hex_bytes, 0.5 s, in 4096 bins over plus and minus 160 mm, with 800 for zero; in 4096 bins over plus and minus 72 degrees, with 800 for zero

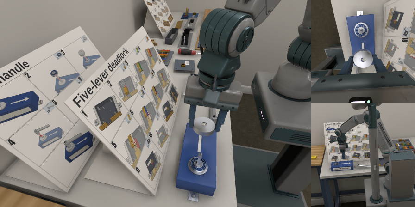R 117 331 319, -1 100 0, -97 -1 26, 53. Base. Camera 452, -1 64 77, 100 2 0

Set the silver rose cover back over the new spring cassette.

B4080480D8008008009B3800800800
